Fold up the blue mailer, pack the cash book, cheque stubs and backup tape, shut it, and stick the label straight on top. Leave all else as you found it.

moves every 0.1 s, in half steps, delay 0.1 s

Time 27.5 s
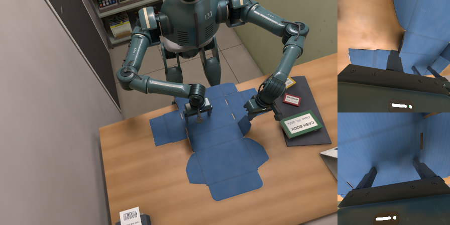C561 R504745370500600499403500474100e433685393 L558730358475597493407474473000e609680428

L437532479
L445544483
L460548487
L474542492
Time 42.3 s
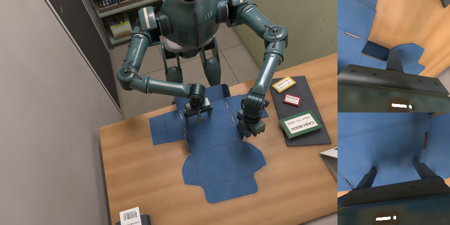C561 R504745369500600499404500473100e434685392 L556732338504598483546483413000e585674416

hold
hold
hold
hold
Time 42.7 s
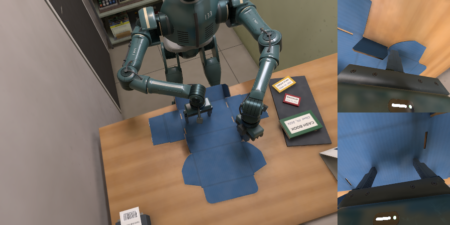C561 R504745369500600499404500473100e434685392 L554734336504598483546483413000e581676415

hold
L502504496
L501504494
hold
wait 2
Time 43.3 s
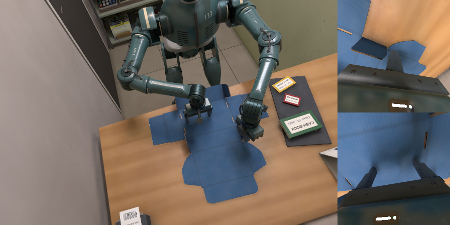C561 R504745369500600499404500473100e434685392 L554734336504598483546483413000e581676415

L495498506500502500500
L488492517
L490484520
L494478519500500500500
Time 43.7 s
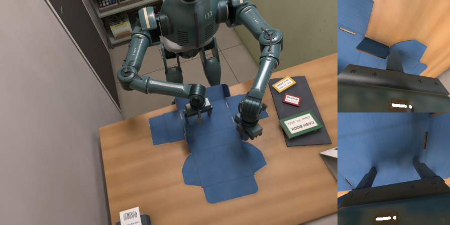C561 R504745369500600499404500473100e434685392 L553733337504598482545483413000e582675415

L492474526497500500500
L491472532492500499500
L489474538488502497500
L488478544485502496500
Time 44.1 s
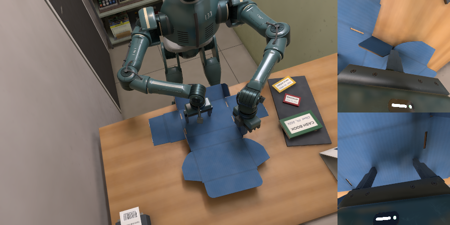C561 R504745370500600499404500473100e434685392 L552728343505598479545479413000e589669418

L486484548482500496500
L487490550482500496500
R498526497 L487500550483500498500
L487508550483500498500
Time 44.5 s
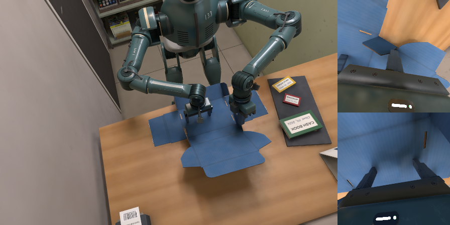C561 R504745370500600500404500472100e434685392 L549723352508593465544465417000e598662425

L487518552485500496500
L489526548488500497500e514488515
L493536538493500498500e508496507
L496540525499500498500e504508499
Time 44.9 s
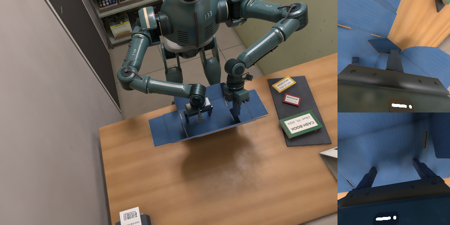C561 R504745370500600499404500472100e434685392 L547723362510587452543452423000e603658429

L501538512e499508496
Le499508496
hold
hold
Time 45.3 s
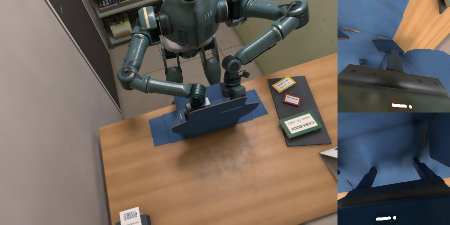C561 R504745370500600499404500472100e434685392 L545725366510586449542450424000e603658430

L508526504504494499500
L508524511504490499500
L509522508502492499500
L507518500502496499500
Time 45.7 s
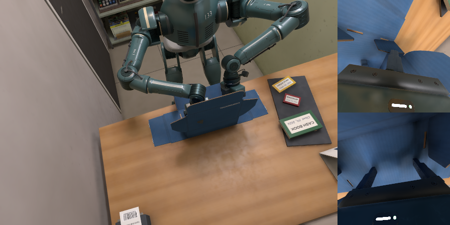C561 R504745370500600499404500472100e434685392 L545726368511586451544451425000e603658430

hold
hold
hold
R493484498502514499460
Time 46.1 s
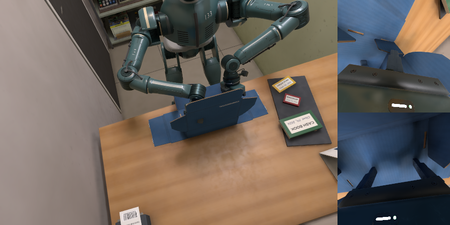C561 R504745370500600499404500472100e434685392 L546726369512586450545451426000e603658430

R489442498502530499500
R484398499500542500500
R479386505501550502500
R471412511500560500500
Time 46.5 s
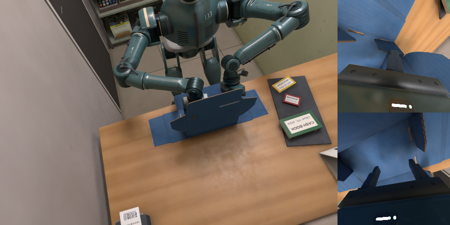C561 R502730370500600500400500495075e432680393 L546726369512586450545451426000e603658430

R460444517500566500500
R454468522501568502500
R452478523501570502500
R455484523501570502500
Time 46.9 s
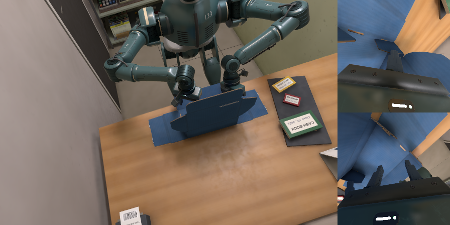C561 R493719374500600500409500542060e424673396 L546726369512586450545451426000e603658430

R453486525500568500500e455484523
R455488523500568500500
R455496523501568502500
R463522520501566502500
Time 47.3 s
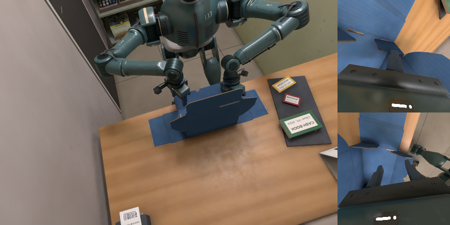C561 R483715379501600500441501581060e414670401 L546726369512586450545451426000e603658430

R474546515501560502500
R489546496500540500500
R504530475500520500500
R511514462
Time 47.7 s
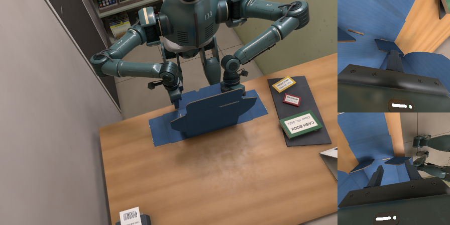C561 R479723381500600500473500596060e408673404 L546726369512586451545451426000e603658430

R513506458
R513508458
R513510458500500500500
R510510473
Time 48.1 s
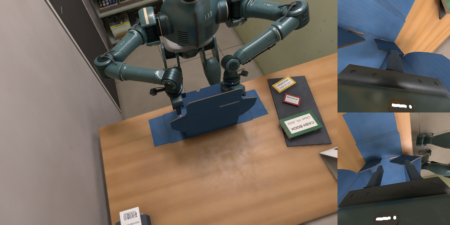C561 R481723373500600501475499597060e412673401 L546726369512586450545451426000e603658430

L505516496
hold
hold
R504512482
R509518468e512502493
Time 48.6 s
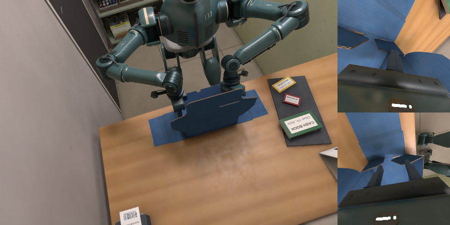C561 R482723371500600501475499597060e414673400 L546726369512586451545451426000e603658430

R511522464e520502490
R512526469
R507530480
R502532493
